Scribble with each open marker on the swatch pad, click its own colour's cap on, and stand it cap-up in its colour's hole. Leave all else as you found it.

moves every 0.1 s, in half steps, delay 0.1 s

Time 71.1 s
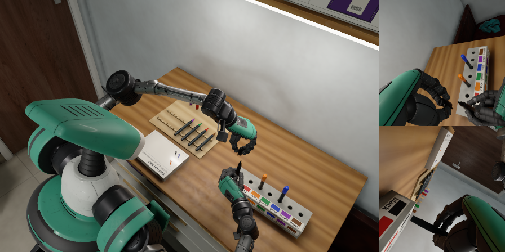C549 R545711380547518586412499548008t515534624i524557625m506557625r490543556l478541551e505701255 L544681385499600499400499499008t515464625i524441625m506442625r490457556l478459551e448652427

L501524484
R498500501500500500500 L502528495
L500528500
L498528501
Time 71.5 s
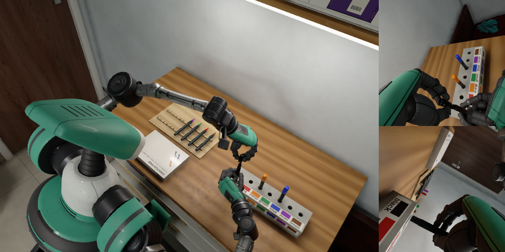C549 R545711380547518586412499548008t515534624i524557625m506557625r490543556l478541551e505703255 L545686382499600498400499499008t515464625i524441625m506442625r490457556l478459551e449653425

L499522498
hold
hold
hold
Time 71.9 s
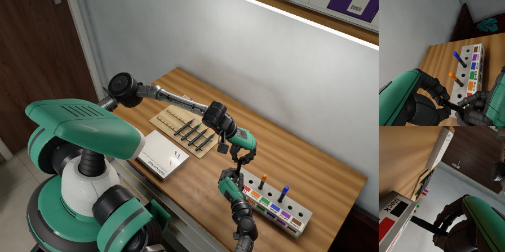C549 R545711380547518586412498548008t515534624i524557625m506557625r490543556l478541551e504703255 L545690382499600497400499499008t515464625i524441625m506442625r490457556l478459551e449655427

L498500501t501494498i499504499m500502500
R500498500 L498502501t500498500i500501500m500501500
L500504500t500501500i500499500m500499500
L500500500t500501500i500499500
L499482498t500502500i500498500m500498500
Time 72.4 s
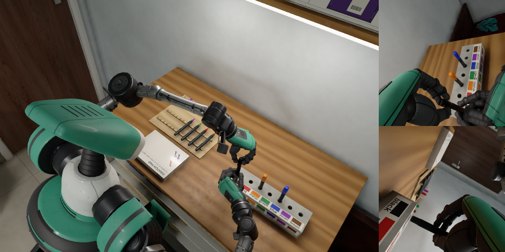C549 R545711380547518586412498548008t515534624i524557625m506557625r490543556l478541551e505703255 L545690382499600497400499499010t515466625i524440626m506441625r490457556l478459551e449655427

L497462499t500502500i500497500m500497500
L500452500t500506500i500494500m500494500r500501501l500501501
L500456500t500510500i500490500m500489500r500502504l501502503e499482483
L500472500t500510500m500490500r500501504l501502505
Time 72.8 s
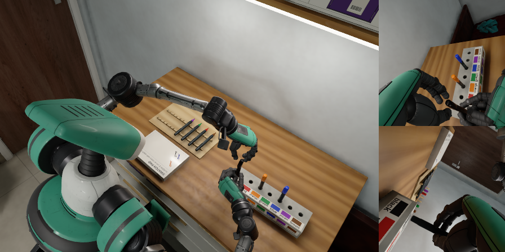C549 R545711380547518586412498548008t515534624i524557625m506557625r490543556l478541551e505703255 L545684382499600497400499499017t515469625i524436626m506438625r490457557l478459551e449653425

Lr500501503
Lr500502504
Ll500500502
Ri499494498m500494498 Li500499500r500500502
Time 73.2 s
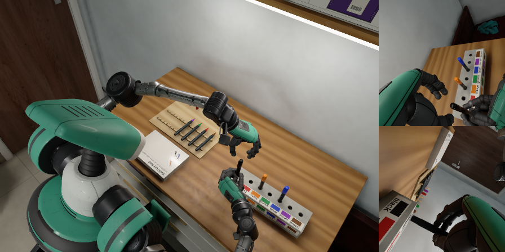C549 R545711380547518586412498548008t515534624i524557625m506557625r490543556l478541551e505703255 L545681382499600497400499499035t515478625i524428626m506428625r490460562l479461556e449651424

Lt515493500i501488500m500495501r500499501l500500502
Lt540474492i501471497m500477503r500500515l501501508
Lt551454476i502444483m499444495r497478548l497492532
Lt536440461i501446476m498431479r492429551l488458545
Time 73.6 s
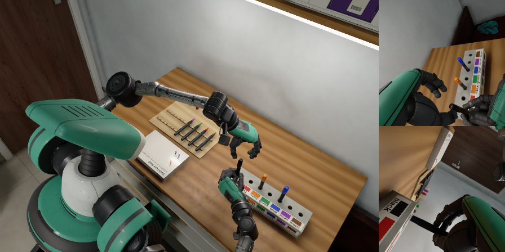C549 R545711380547518586412498548008t515534624i524557625m507557626r490543556l478541551e505703255 L545681382499600497400499499038t533471625i525415626m506420627r490461567l479461560e449652424

Lt501439455i501465479m498447475r493398517l478425524
Lt487462471i500484487r496419487l483428496
Rm499493496 Lt484483489i501492492m500491491l495457482
Lt492496499r500489490l500486490
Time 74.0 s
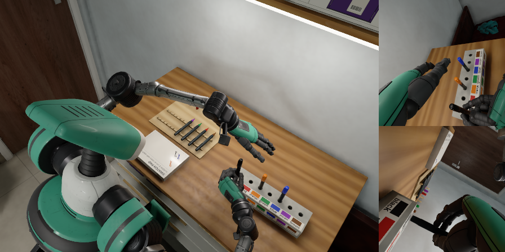C549 R545711380547518586412498548008t515534624i524557625m507557626r490543556l478541551e505703255 L545681382499600497400499499030t563400576i526361602m504350605r482366608l459393598e449652424

L500502500i500498497l501495495
L507518501499500489500
L516540501502500477500i500497497
L528564503504502461500l500499499
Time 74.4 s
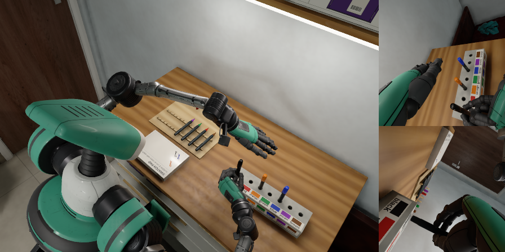C549 R545711380547518586412498548008t515534624i524557625m506557625r490543556l478541551e505703255 L546682381501600497400501499029t555396575i526359600m505347602r482355598l460378586e449652425

L538582496503502450500i500498497
L542586485502496448500i500498498e510552531
L541578474503490454500i500500499e529588515
R499504498502500499500 L529558477501488469500i500501500e529588506
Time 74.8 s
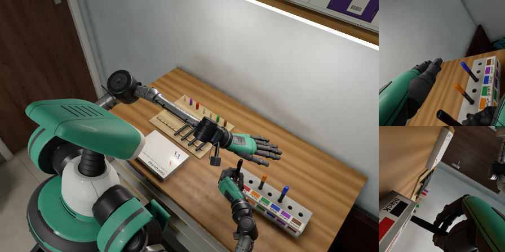C549 R545711380547518586412499548008t515534624i524557625m506557625r490543556l478541551e505703255 L554697381532595501405532499030t555396575i527356596m505347602r482355598l460377585e447658433

R499510498504500498500 L516544486500492482500i500501501e521570501
R500506500 L505530497e509548505
L500528500e506538504
L500528500e504526503
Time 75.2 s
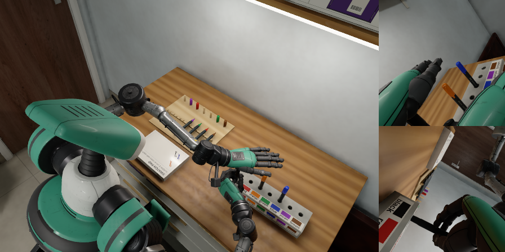C549 R545712380547516587412498548008t515534624i524557625m506557625r490543556l478541551e504704255 L559707378546588503412547494030t555396575i527356597m505347602r482355598l460377585e452673434

L500530500
L500532500
L500538500e502532504
L501538502
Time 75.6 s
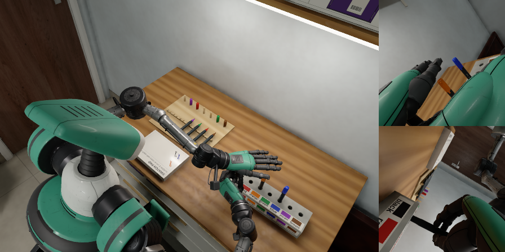C549 R545712380547516587412499548008t515534624i524557625m506557625r490543556l478541551e504704255 L559711378547588504412547494030t555396575i527357597m505347602r482355598l460377585e453677434

L504538505
L507536506498498496500
L507536506
Rm500494498
